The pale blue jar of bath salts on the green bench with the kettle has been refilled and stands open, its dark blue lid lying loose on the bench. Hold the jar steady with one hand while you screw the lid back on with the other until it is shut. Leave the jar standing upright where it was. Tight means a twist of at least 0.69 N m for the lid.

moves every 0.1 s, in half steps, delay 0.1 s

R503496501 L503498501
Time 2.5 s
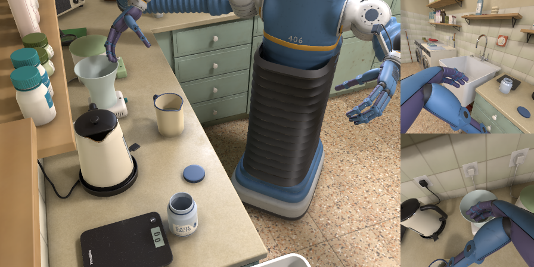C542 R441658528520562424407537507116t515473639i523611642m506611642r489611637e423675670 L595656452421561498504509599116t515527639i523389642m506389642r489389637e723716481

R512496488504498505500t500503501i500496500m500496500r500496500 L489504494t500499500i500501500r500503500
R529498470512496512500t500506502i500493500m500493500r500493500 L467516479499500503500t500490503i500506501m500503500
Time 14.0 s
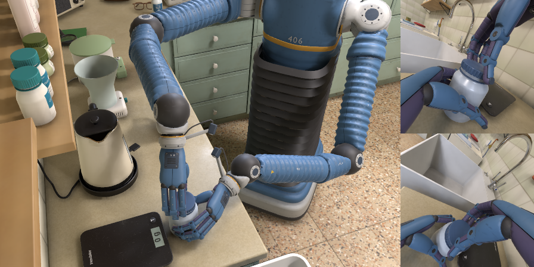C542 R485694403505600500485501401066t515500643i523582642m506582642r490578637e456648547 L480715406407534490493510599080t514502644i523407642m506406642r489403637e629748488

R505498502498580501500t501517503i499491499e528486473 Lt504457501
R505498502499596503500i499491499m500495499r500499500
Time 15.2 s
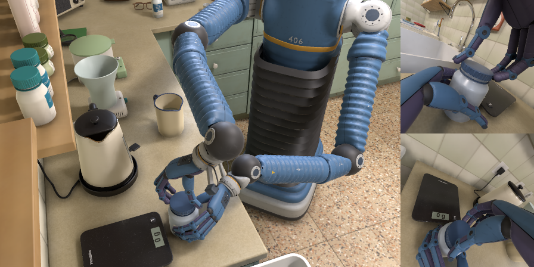C542 R485695402499600496404500529068t514499643i523582642m506582642r490577637e492643522 L481715406406534491494510599080t515502644i523407642m506406642r489403637e629748488

Rt500499500i500501500m500501500r500502500
R502496504t500499500i500502500m500503500r500503500
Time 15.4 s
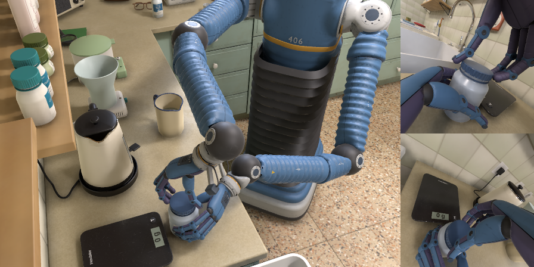C542 R485695402499600496404500529069t515498643i523583642m506583642r490578637e492643522 L481715406407534490493510599080t515501644i523407642m506406642r489403637e629748488

Rt500495499i500506500m500506500r500507500 L501494502
Rt501494499i500506500m500506500r500510500
Rt501496499r500509500
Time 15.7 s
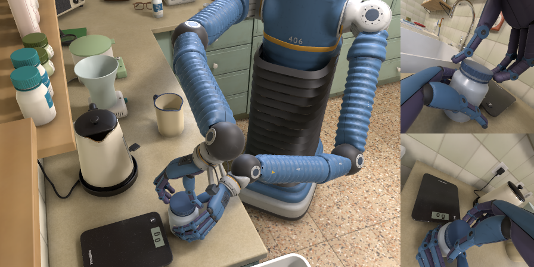C542 R485695402499600496404500529076t514495642i523587642m506587642r490583638e492643522 L481715406406534491493510599080t515501644i523407642m506406642r489403637e629748488

hold
hold
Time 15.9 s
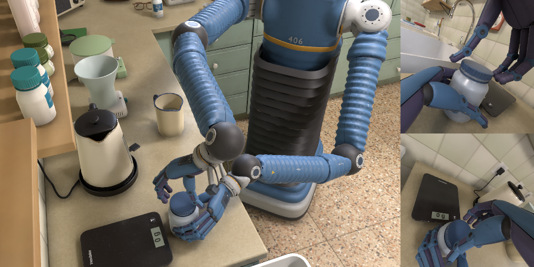C542 R485695402499600496404500529081t515493642i523589642m506589642r490588638e492643522 L481715406406534491493509599080t515501644i523407642m506406642r489403637e629748488

Rt500501500
R500496504502480499500
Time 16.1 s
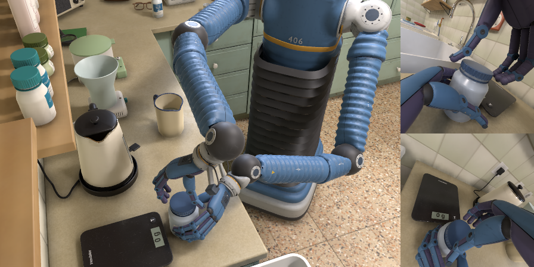C542 R485695403499600496404500529081t515493641i523589642m506590642r490590637e492643522 L481715406406534491493509599080t515501644i523407642m506406642r489403637e629748488

R500498504502452499500
R496498506502422499500 Lt503456501i498536495r501508500
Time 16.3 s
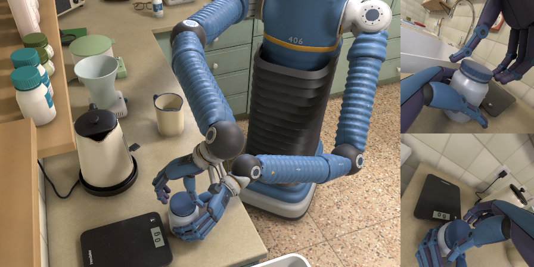C542 R485695403499600497402500520081t515494641i523589642m506590642r490590637e491643523 L481715406406534491493509599080t515501644i523407642m506406642r489403637e629748488

R499498507502398499500
R497498508502386499500 L499494503
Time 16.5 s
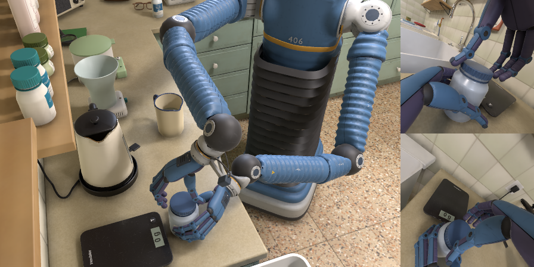C542 R485695403500600498401500488080t515494641i523589642m506590642r490590637e482641528 L481715406406534491493509599079t515501644i523407642m506406642r489403637e629748488

R498498505502382499500
R497498503500388500500
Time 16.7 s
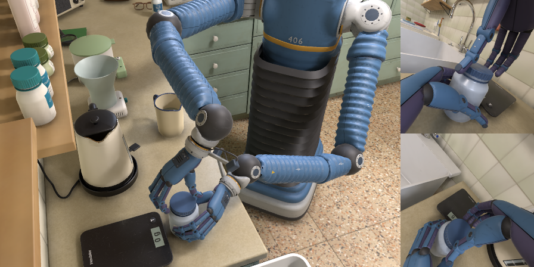C542 R485695403501600499414500448080t515494641i523589642m506590642r490590637e472640535 L480715406406534491493509599079t515501644i523407642m506406642r489403637e629748488

R497496503500396500500
R497496503500406500500t500503501i500497500m500497500r500497500e459532532 L503496501
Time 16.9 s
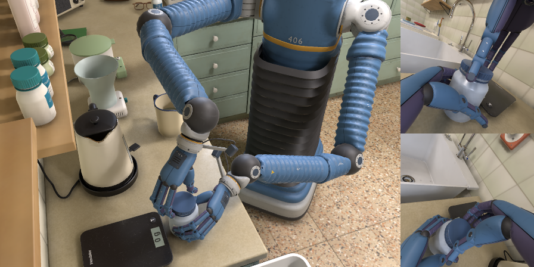C542 R484695403500600500441500419080t515494641i523589642m506590642r490590637e463642541 L480715406407534491493509599079t515501644i523407642m506406642r489403637e629748488

R498496501499416498500t500505501i500495500m500495500r500495500
R500496500497436499500i500495500m500495500r500495500
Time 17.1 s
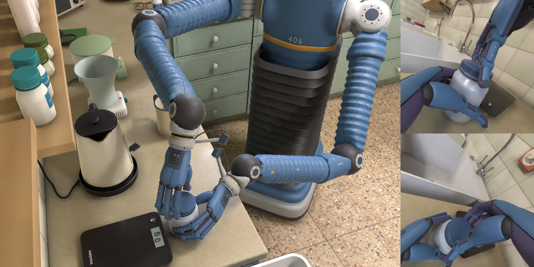C542 R484695404499600501471501404077t515495642i523587642m506588642r490588637e459644545 L480715406407534491493510599079t515501644i523407642m506406642r490403637e629748488

R501498502497466499500t499504501i500499500m500495500r500495500
Ri500498500m500499500r500495500
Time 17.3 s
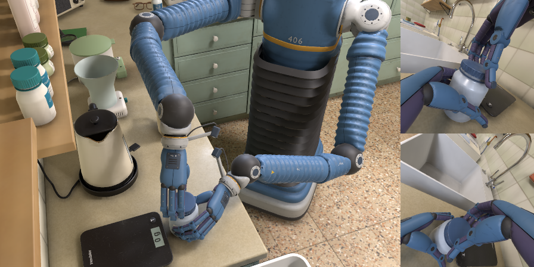C542 R484695404499600500491500400072t515498642i523585642m506585642r490585637e456647547 L480715406407534490493510599079t515501644i523407642m506406642r490403637e629748488

R503498501t500517503i499490499m500496499 L503494501
R503498501500510500500t501534503i498480497m500491498
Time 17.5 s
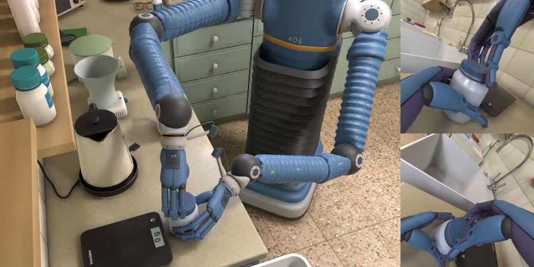C542 R484695404500600500493500400070t515499643i523586642m506584642r490582637e456648547 L480715406407534490493510599079t515501644i523407642m506406642r490403637e629748488

R503498503500536500500t502545502i498474495m500488497 Lt502456500m500521495
R505500502500566500500t503539502i498476495e525492477
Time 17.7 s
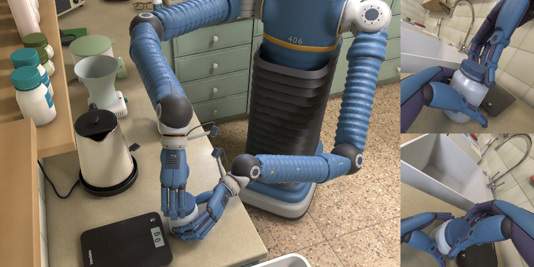C542 R484695404500600500482500402065t513504644i524584642m506583642r490581638e456646547 L480715406407534491494510599079t515501644i523407642m506406642r490403637e629748488

R507500501500592500500t504534502i498477496m499487498r500497500e540502461 L503494501
R507500501500608500500t505525502i498481497m499489498r500496500
